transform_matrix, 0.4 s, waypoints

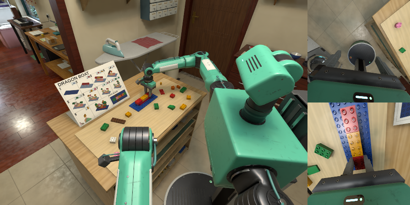R 473 -548 52, 1 0 -100, 83 -55 1, 30. L 411 177 253, 0 0 -100, 10 -99 0, 110. Base. Camera 354 414 792, 6 -76 -65, -99 -10 3
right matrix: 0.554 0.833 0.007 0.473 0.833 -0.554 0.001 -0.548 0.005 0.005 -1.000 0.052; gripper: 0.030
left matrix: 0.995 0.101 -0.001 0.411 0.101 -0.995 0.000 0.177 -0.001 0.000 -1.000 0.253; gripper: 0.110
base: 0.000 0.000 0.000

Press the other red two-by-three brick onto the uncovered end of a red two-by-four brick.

right matrix: 0.554 0.833 -0.003 0.473 0.833 -0.554 -0.001 -0.548 -0.002 -0.002 -1.000 0.051; gripper: 0.044
left matrix: 0.995 0.101 -0.002 0.412 0.101 -0.995 0.000 0.176 -0.002 0.000 -1.000 0.253
